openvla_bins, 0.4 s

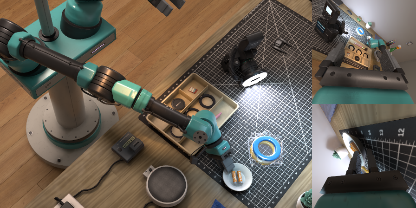R 262 230 1705, 48 84 24, -43 -1 90, 19. L 66 -350 1672, 72 69 -6, -46 41 -79, 94. Camera 1590, 4 -52 -85

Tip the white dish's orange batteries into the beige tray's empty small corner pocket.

129 130 129 128 129 127 25 128 128 128 128 128 128 255
